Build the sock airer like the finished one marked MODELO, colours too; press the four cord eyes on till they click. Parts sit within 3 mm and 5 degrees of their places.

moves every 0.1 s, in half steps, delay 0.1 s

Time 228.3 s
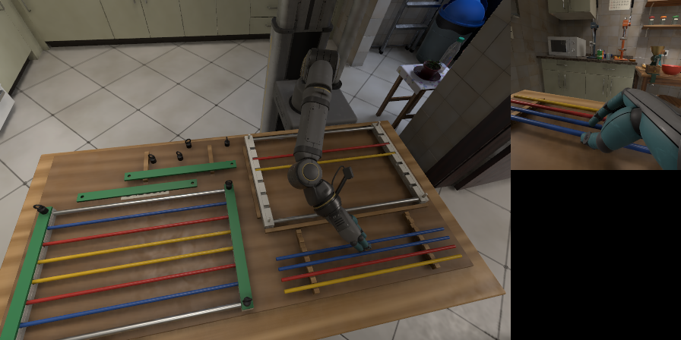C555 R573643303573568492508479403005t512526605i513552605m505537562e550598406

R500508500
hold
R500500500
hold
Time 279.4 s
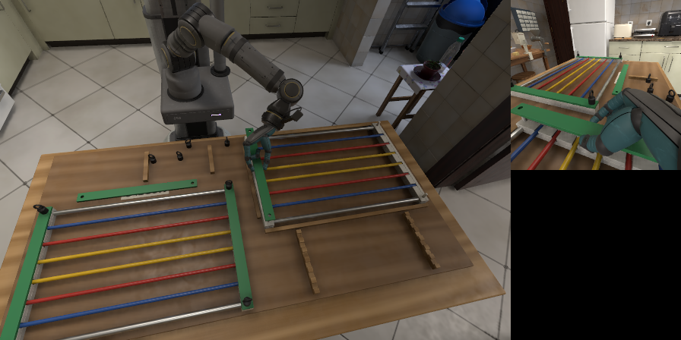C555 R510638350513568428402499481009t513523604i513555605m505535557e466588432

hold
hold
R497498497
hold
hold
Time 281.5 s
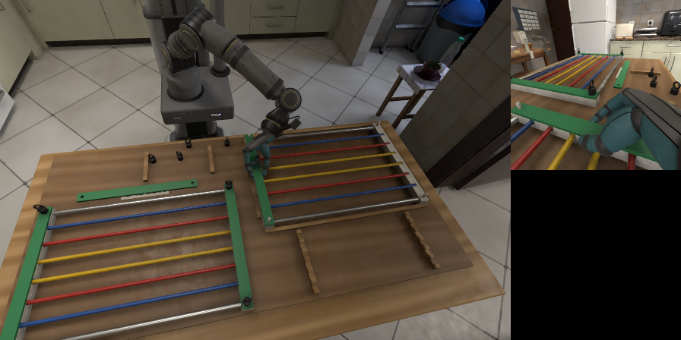C555 R510644350513568428402498481009t513523604i513555605m505534557e467590431

Rt500506499i501494499m500499501
R499502499t500502500i500498500m500499500
Rt500499500i500501500m500501500
R499500499t500499500i500501500m500501499
Rt500498500i500502500
R497492500t500497500i500502500
R497474500t500496500i500504500
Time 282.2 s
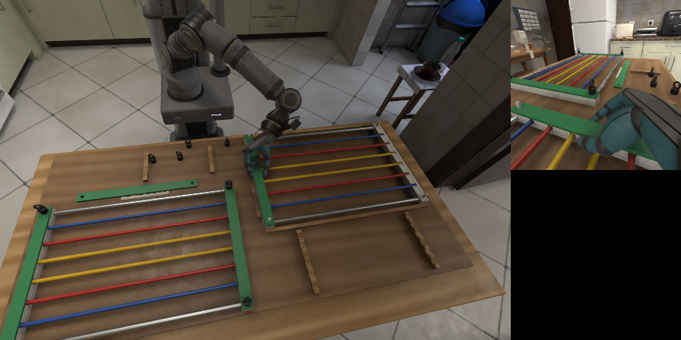C555 R510645350513568428402498481012t513521605i513557606m505535556e467590431

R493452499499498499500t500497500i500504500m500500502
R469434495498492496500m500501504
R439428489498484496500m500501504
R403444483498476493500m500501504
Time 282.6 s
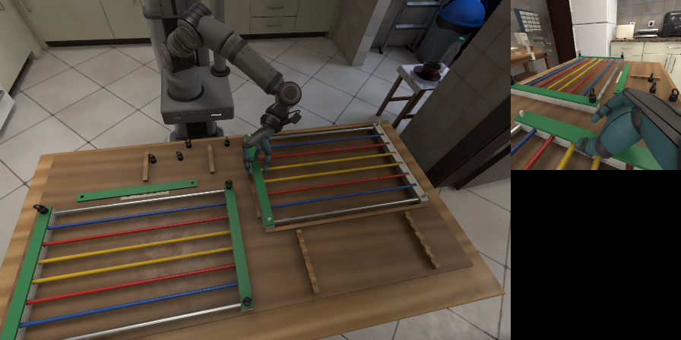C555 R509638350514568428402498479018t513518605i513561606m505535558e465587433

R381468480498472493500m500500502
R365488479500472492500m500501501
R359498480500472492500m500501501
R359500480500472492500
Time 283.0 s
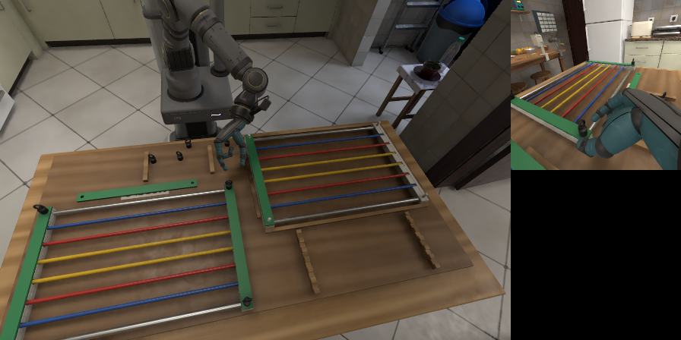C555 R491631347528566430407502464019t513517605i513561606m505536561e450575443

R361500478501470493500
R362500480503470491500
R364500478503472491500
R366500478498476493500
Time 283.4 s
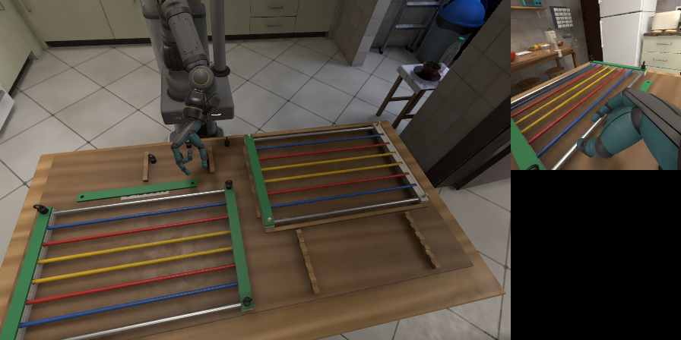C555 R467631343543565437414506449019t513517605i513561606m505537562e441570454

R372500478494478494500
R375500478490480496500
R375500478490478496500
R375498478491478495500
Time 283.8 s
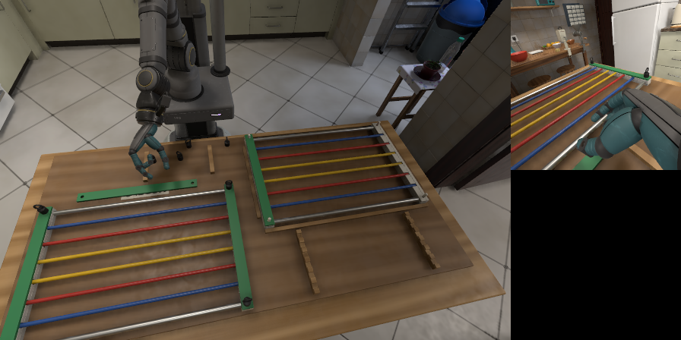C555 R445631340553562442423508437019t513517605i513561606m505537562e437569456

R375500481494476494500
R383498480501474493500
R392500480507472493500
R398502480515472493500
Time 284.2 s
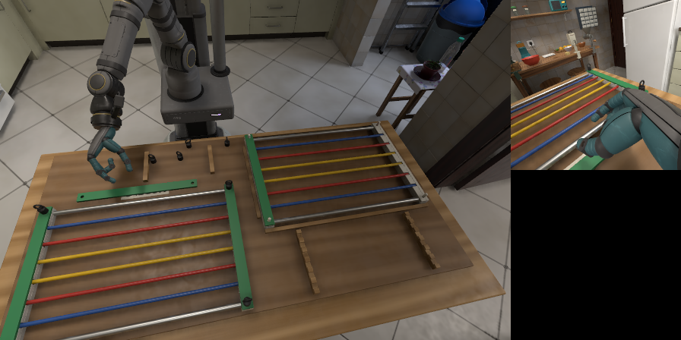C555 R424631337563558448433507426019t513517605i513561606m505537562e430571450

R402508481518472492500e437544435
R402520481517472494500
R408532484511474494500
R430546489506480494500
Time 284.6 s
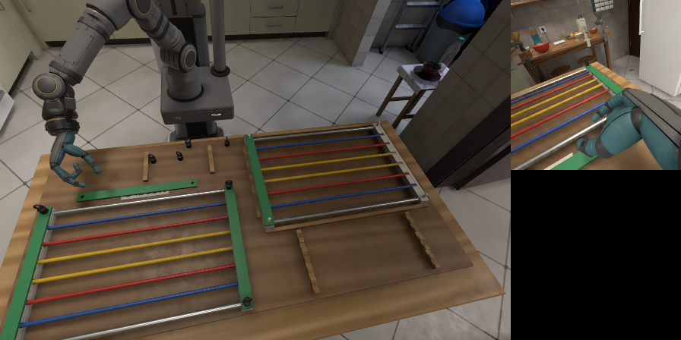C555 R407632334573559465447517417019t513517605i513561606m505537562e420578439

R460552493501486496500
R484540496
R497520497500496500500
hold
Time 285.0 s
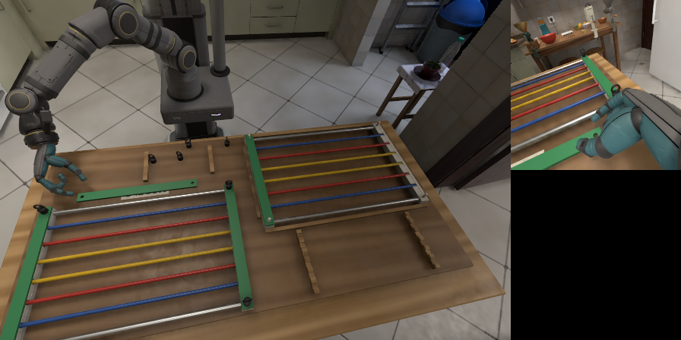C555 R397640333578557474456521413019t513517605i513561606m505537562e412587432

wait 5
R501500501
hold
hold
hold
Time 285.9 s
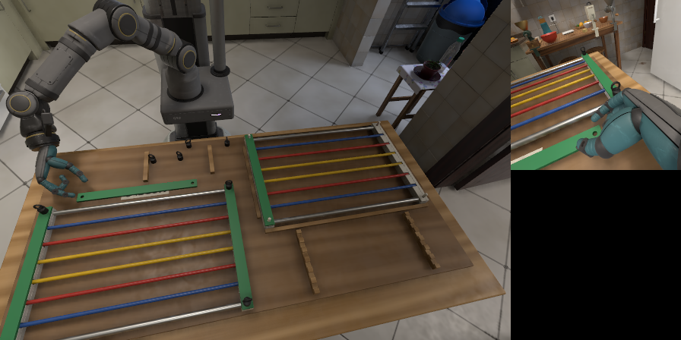C555 R398641333578558475456521413019t513517605i513561606m505537562e412587432

R501504499t500506500i500493500
R501508499t500512500i501487500
R501512499t500512500
R500512500t501513497i502486496m500500499
R500512500t500501500i500497500m500500501
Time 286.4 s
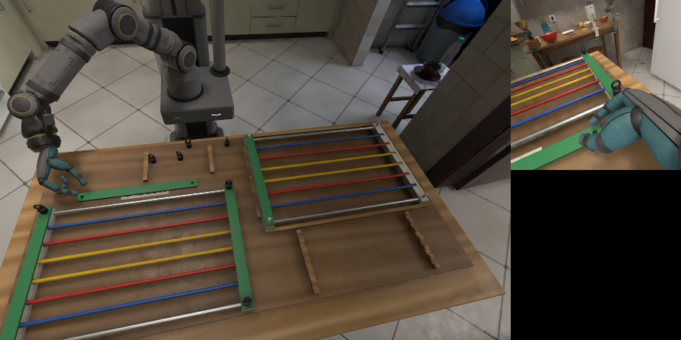C555 R398642333578558475456521413005t513526605i513551606m505537562e412587432

R500512500t500503499i501495499m500500501
R501512499t501517493i503483492m500500498
R501512499t499499500i499502500m500500499
R501514499t499497502m500500501
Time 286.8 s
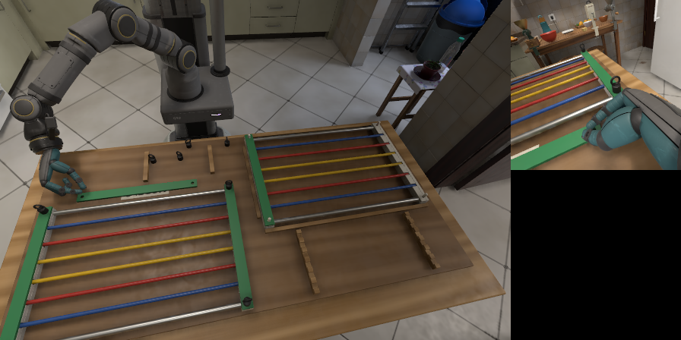C555 R398644333578558475456521413000t513533603i515542604m505537562e411588431

R500514500t500497502i499506502m500500501
R500514500
R499512501
R494510503
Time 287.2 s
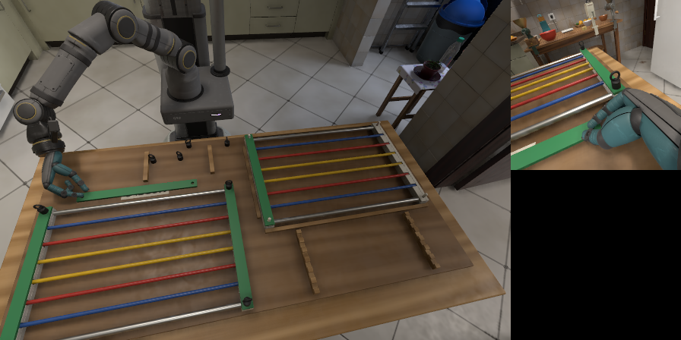C555 R398647333578558475456521413000t513531605i513548605m505537562e411589431

R486506506
R478504509
R471504513
R466504515
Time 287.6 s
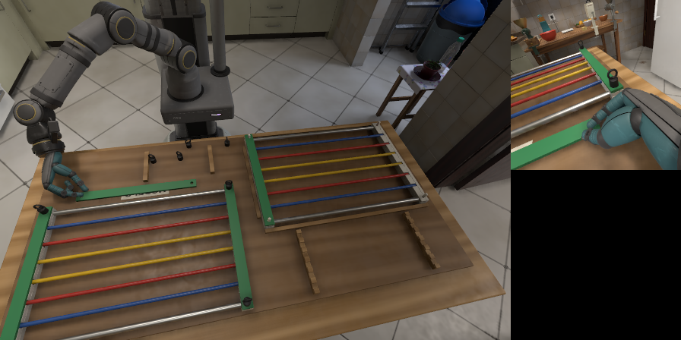C555 R396647334578557475457521412000t513531605i514547605m505537562e410589431

R464502515
R464502515i499503501
R465502516
R469504515
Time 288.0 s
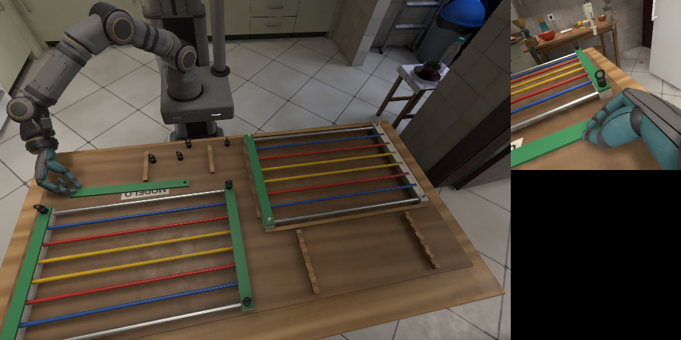C555 R391647336578557475457521412000t513531605i514546605m505537562e408590431

R475504512i499504500
R482504508i498504500
hold
hold
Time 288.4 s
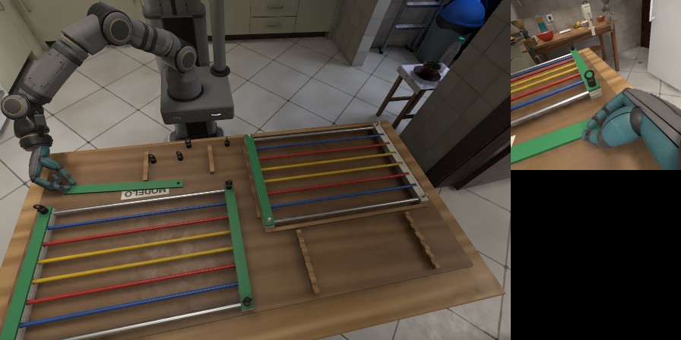C555 R387647338578557475456521412000t513531605i514547605m505537562e406591432

hold
hold
Ri498505502
hold
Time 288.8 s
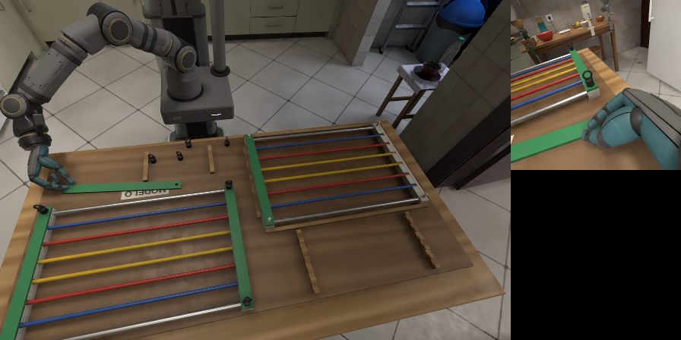C555 R386647338578557475456521412000t513531605i514547605m505537562e406591432

Ri498505502
Ri498506501
R500498500
R500490500
R500476500
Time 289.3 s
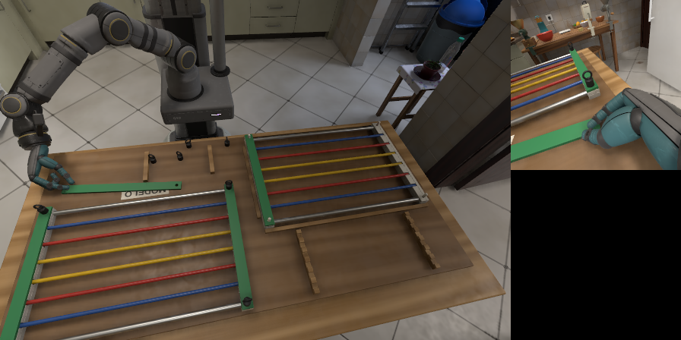C555 R386647338578558475456521412000t513531605i513548606m505537562e406591432

R501464499
R501446499i500498500
R499434499i501496499
R500428500
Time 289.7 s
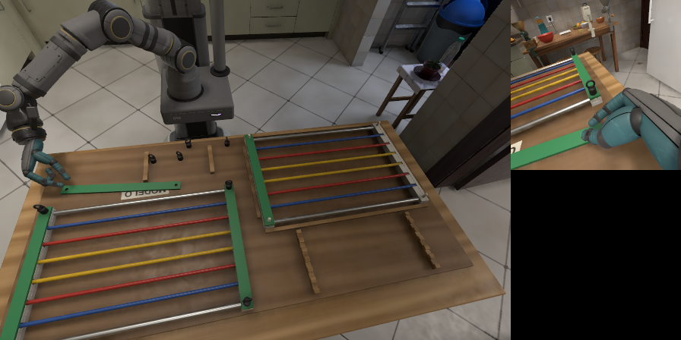C555 R387640338578558475456521413001t513531605i513552606m505537562e407589433

R500432500
R500450500i500499500
R500474500
hold
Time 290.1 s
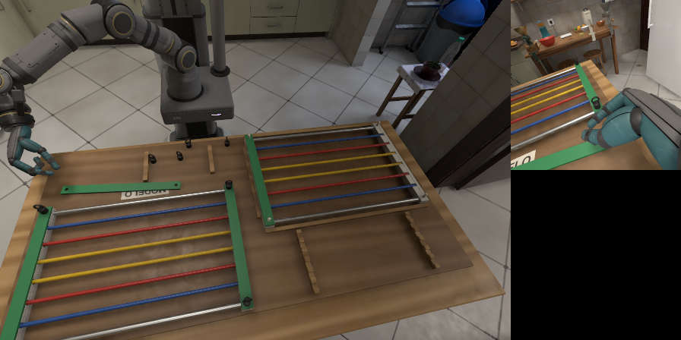C555 R386630338578558475456521413000t513531605i514548606m505537562e409587434

hold
R501498499
hold
Rt500498500i500503501
Rt499488502i498515502
Rt500473502i499529501
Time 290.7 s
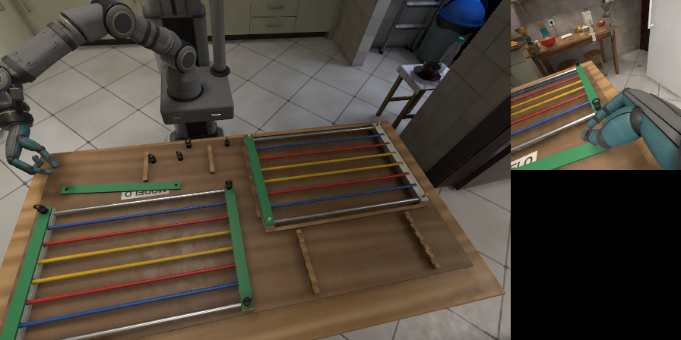C555 R386629338578558475456521413001t513530605i513550606m505537562e409587434

Rt500465499i500535498
Rt501470496i501527496
Rt500482496
hold
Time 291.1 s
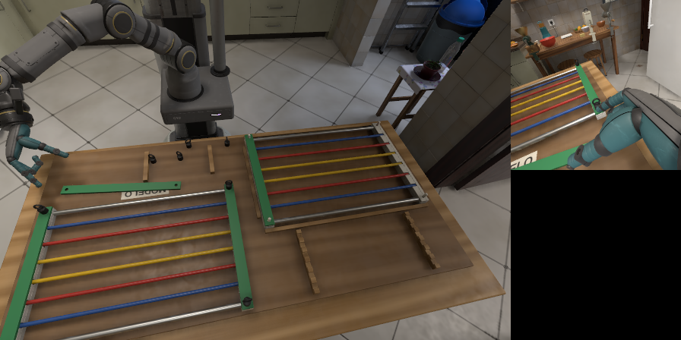C555 R386629338578558475456521413054t513495605i513586605m505537562e409587434

hold
R520504499t500502500i500499500
R541510500t500509499i499494501
R555510500502492510500t500513495i499489497
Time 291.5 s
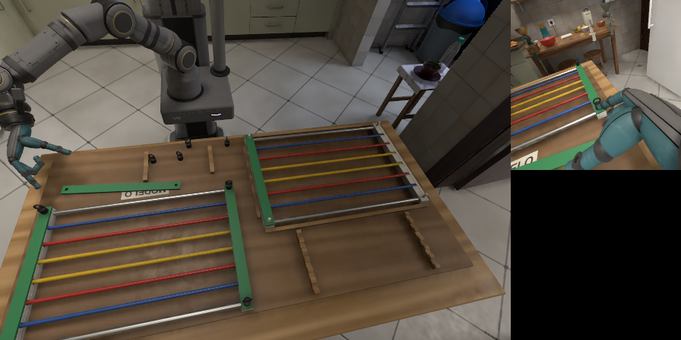C555 R388629338578558475456521413058t513492604i513588604m505537562e409587434

R558510500502484521500t500515489i500485490
R557510499504476528500t500512488i500487487
R557508499504474531500t501511491i501490490
R554508499502474532500t501509496i501491496
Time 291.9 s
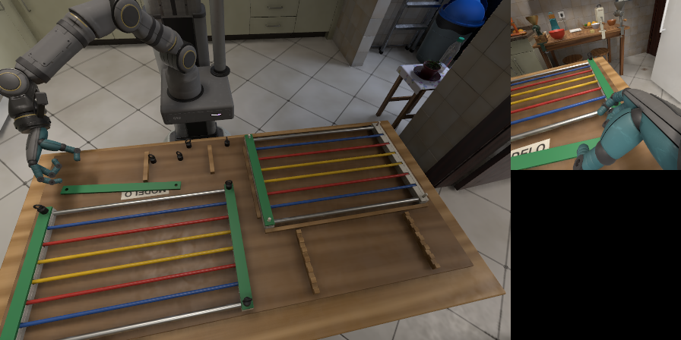C555 R398632338573567483463517409031t513509593i513570594m505537562e414583435

R554508499501474534500t500506499i501493498m500500499
R554508499501472534500t500502499i500498499m500500501
R554510499501472534500t500503499i501496499m500500501
R554508499498472534500t501513496i502487495m500500498
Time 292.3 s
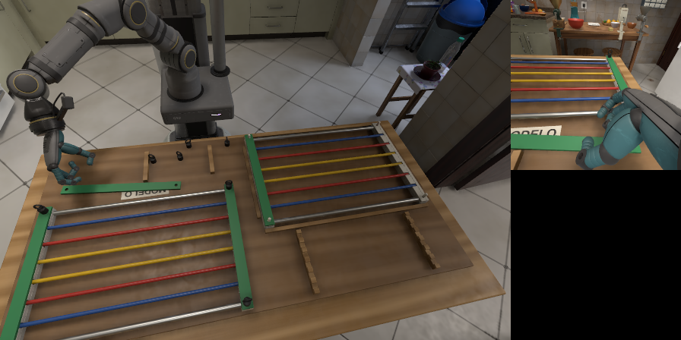C555 R407634338560580494475512404021t513516591i514563591m505537562e419581435

R554508499497474533500t500501500i500499500m500500499
R552512500495474531500t501505499i501495499m500500499
R551518502495474531500t500494502i499507503m500500501
R544526500494472533500
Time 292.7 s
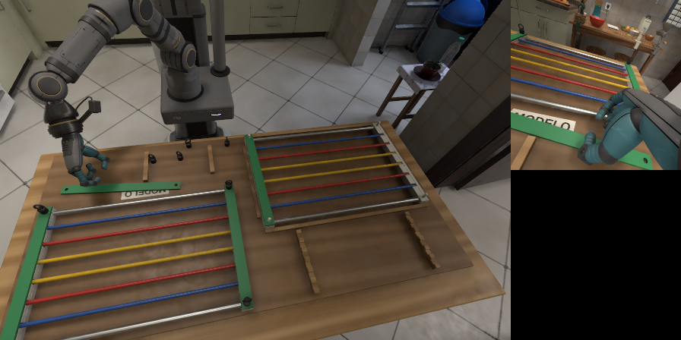C555 R415636339543590501489506401012t514522589i515556590m505537561e424579436

R538534500492472531500m500500501
R525542499492476528500
R514544500492480523500t500499500
R506532500495486514500
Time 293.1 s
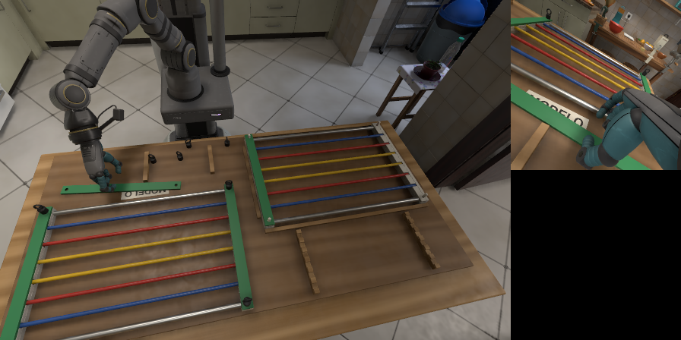C555 R421642339526597502504501400019t514518591i514562592m505537562e427578436

R501518501
R500504500500498503500
hold
hold
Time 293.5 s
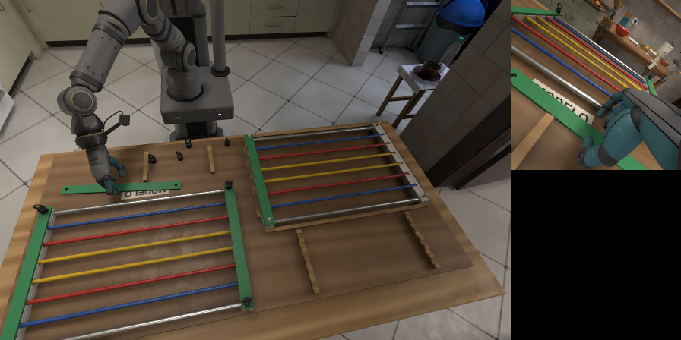C555 R421646339521598502508500400019t514517591i514562592m505537562e427578436

R499508499499500499500
R497518497497500500500
R497528497
R499530499
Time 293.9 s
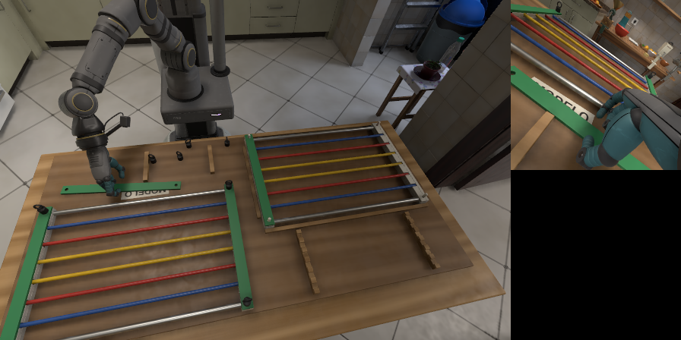C555 R421647338521598501508499400019t514517591i514562592m505537562e427579436

R499526499
R500520500
hold
R500506500
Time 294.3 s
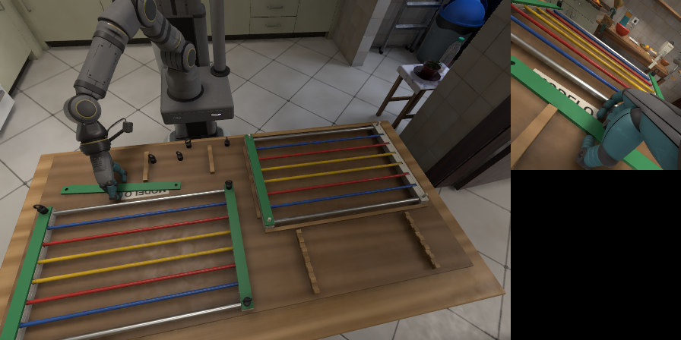C555 R421651338520598501508499400019t514517590i514562592m505537562e426580435

hold
hold
Rt500505500i500495500
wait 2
Ri500495500
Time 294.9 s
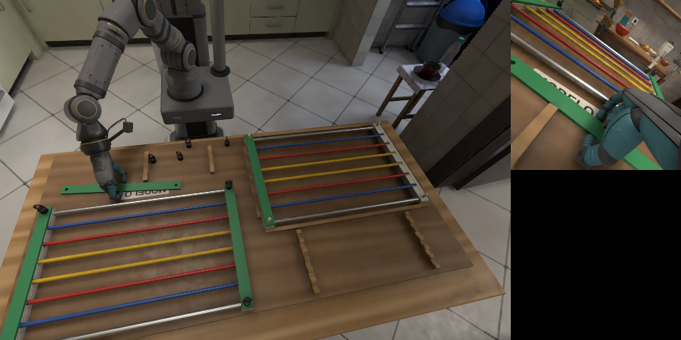C555 R421651338520598501508499400016t514519590i514558591m505537562e426580435

Ri501495500
Ri501495500
Rt500504500i500497500
Rt500501500i500499499
Rt500503499i500497498m500500498
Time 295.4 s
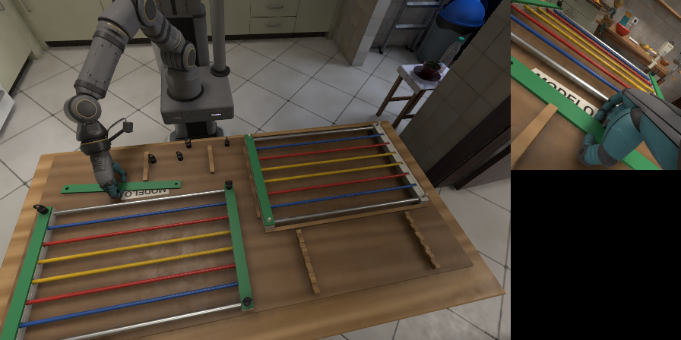C555 R421651338520598501508499400012t514521590i515554592m505537562e426580435

Rt500504499i501496498m500500497
Ri501495498
Rm500500497
hold
Rm500500497
hold
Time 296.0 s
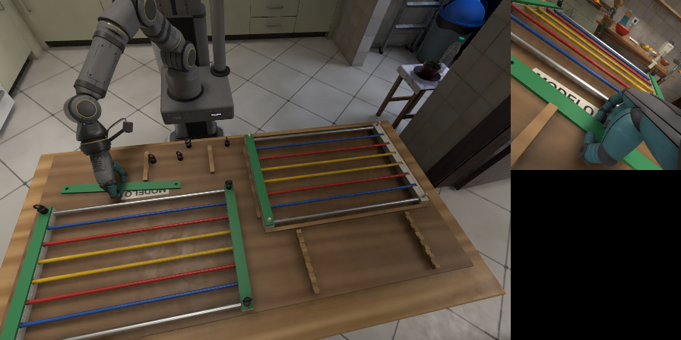C555 R421651339520598501508499400011t515522590i515554591m505537558e426580435

hold
Rt500502499m499498500
hold
hold
Rm500499501
hold
Rt500501499m500499501
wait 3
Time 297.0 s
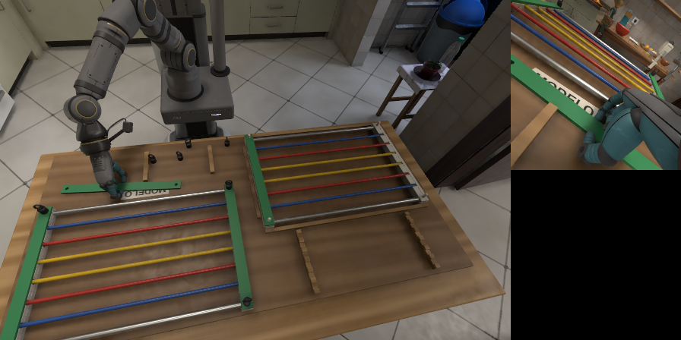C555 R421651338520598501508499400010t515522590i515554591m504534558e426580435

R501488499
R501470499m500499501
R501444499
R500426500
R500412500t500501499m500499501
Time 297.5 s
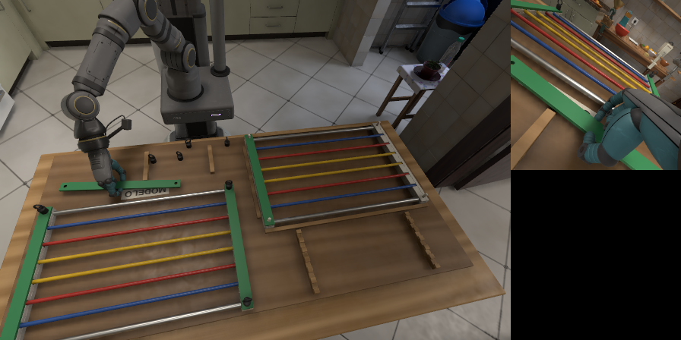C555 R421647338521598501508499400009t515522590i515554591m504533559e426579436

R500406500
R499412499
R499428499m500499501
R500456500
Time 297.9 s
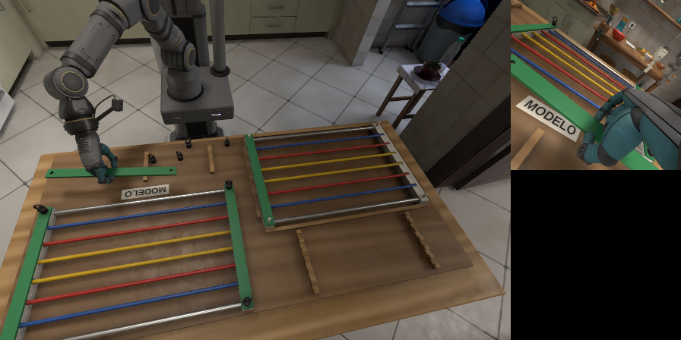C555 R421632338520598501508499400009t515521590i515554591m504532560e428577438

R500478500
hold
hold
hold
